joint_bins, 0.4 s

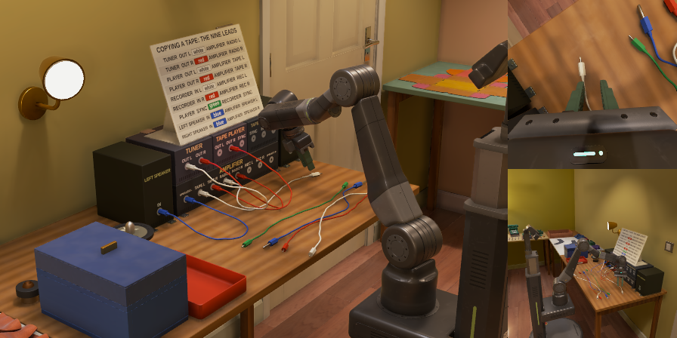R joints 11 37 71 -23 80 112, 551 -240 855, -18 -35 -92, -89 46 0, 26. Torso joints 242. Base. Camera -775 1728 1738, 58 -74 -35, -79 -62 -1

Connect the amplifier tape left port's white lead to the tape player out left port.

130 131 126 130 130 134 61 128 128 128 128
